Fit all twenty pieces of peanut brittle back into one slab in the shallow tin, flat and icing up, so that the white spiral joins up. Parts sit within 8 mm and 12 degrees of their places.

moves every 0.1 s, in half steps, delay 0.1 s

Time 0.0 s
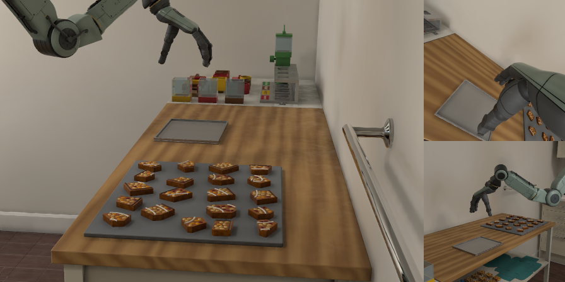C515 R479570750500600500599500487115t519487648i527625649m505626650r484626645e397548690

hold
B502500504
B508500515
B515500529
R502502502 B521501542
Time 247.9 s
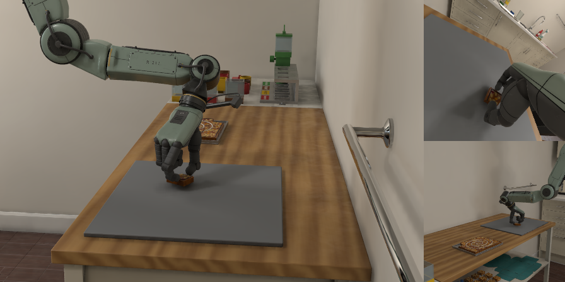C515 R484617614500600500447500415020t523529629i523582631m508552581r487548573e411545646

R513480569500474500500
R514492593500466502500m500501497r500501497
R517498611500460500500
R519500616500456500500
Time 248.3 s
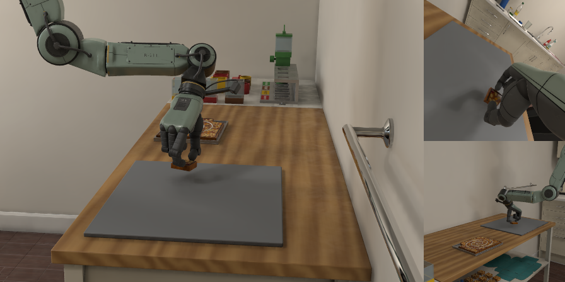C515 R486614631500600500466499406020t523529629i523582631m508553577r487550570e407546652

R520500618502454500500m500501499r500502499
R520500618502454500500
R520500618502456500500
R522500618502456500500
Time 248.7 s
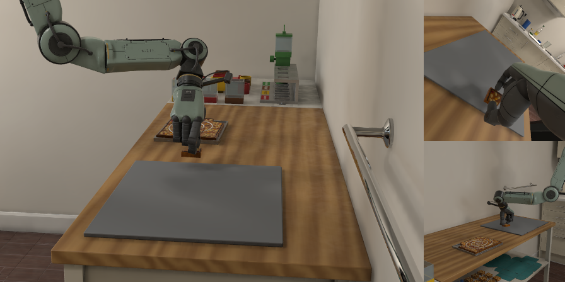C515 R490614654500600499496499400020t523529629i523582631m508554576r487551568e406546658

R522500618502456500500
R518500609502458500500
R514500589502466500500
R513500567504474499500
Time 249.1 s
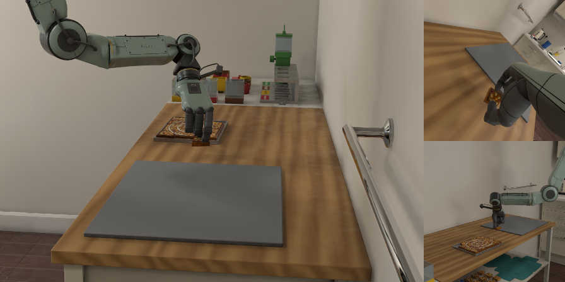C515 R493614679500600499529499404020t523529629i523582631m508554576r487552568e407545666

R510500545504482499500
R505500524502490500500
R503500510
hold
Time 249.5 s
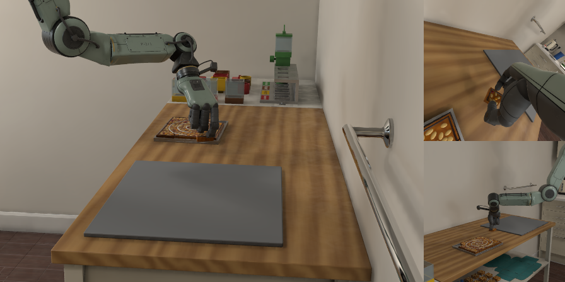C515 R495614690500600500542500409020t523529629i523582631m508554576r487552568e408544669

hold
hold
R500498500
Re498508498
R500498500e498518498
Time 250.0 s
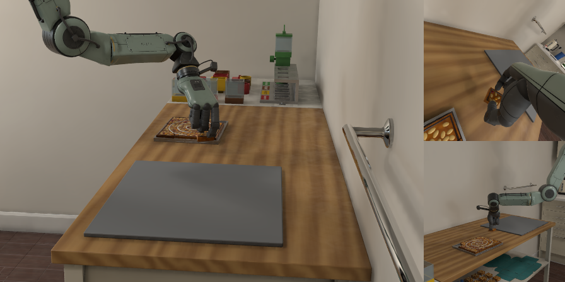C515 R495614691500600500542500409020t523529629i523582631m508554576r487552568e408544669

Re498526498
Re498530498
Re498536498
Re498538498
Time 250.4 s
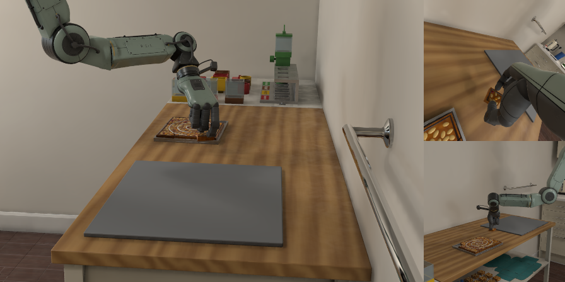C515 R496613691500600500542500409020t523529629i523582631m508554576r487552568e407551669

Re500538500
Re500536500
Re500534500
Re502528500
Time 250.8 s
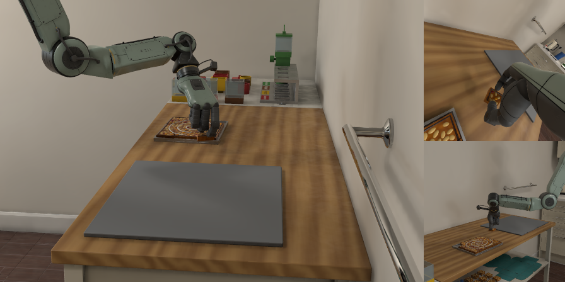C515 R495613691500600500542500409020t523529629i523582631m508554576r487552568e407559669

R500502500e502522502
R500502500e502514500
hold
hold
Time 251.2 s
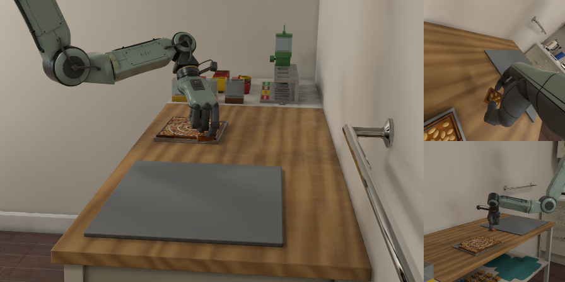C515 R495614691500600500542500409020t523529629i523582631m508554576r487552568e407563669

hold
hold
R503500520500492500500
R508500543500484500500
R511500565500476500500
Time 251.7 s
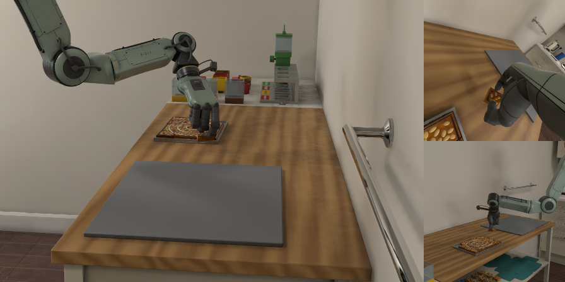C515 R496614694500600500546500411020t523529629i523582631m508554576r487552568e408562670

R515500583500470500500
R515500599500462500500
R519498611502458500500
R519500614502456500500
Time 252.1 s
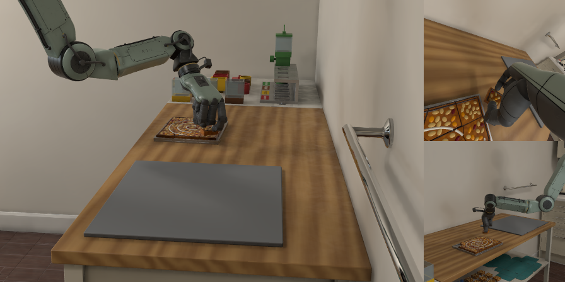C515 R498614710500600499564500423020t523529629i523582631m508554576r487552568e410560676

R519500616502456500500
R519498616502456500500
R519498616502456500500
R519498616502456498500
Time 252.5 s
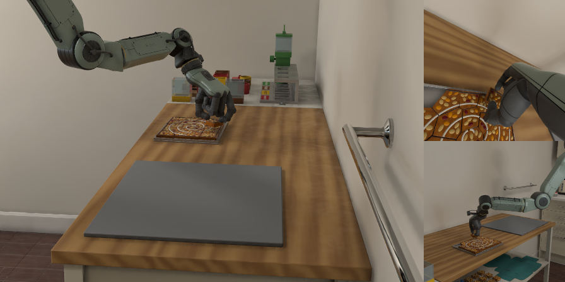C515 R503614739499600499588500452020t523529629i523582631m508554576r487552568e416552690

R519498614502456498500
R517502597502462500500
R512506577504470499500
R509510549504480499500
